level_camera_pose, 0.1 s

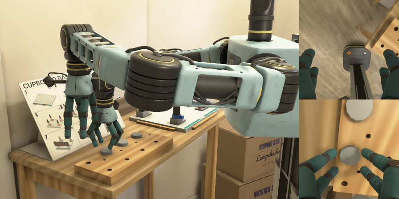R -152 472 1132, 0 100 0, 92 0 -40, 40, tips 18 -28 131, 19 28 131, -19 28 131, -19 -28 131. L -173 304 851, 0 100 0, 6 0 100, 112, tips 19 66 131, 19 -66 131, -19 -66 131, -19 66 131. Base. Camera 512, 0 27 96, 100 0 0
R462618533500600500592500460040t500500500i500500500m500500500r500500500 L457576463500600500506500600112t500500500i500500500m500500500r500500500 B500500500

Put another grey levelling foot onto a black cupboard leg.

R462620533500600500592499461040i500501500m500501500
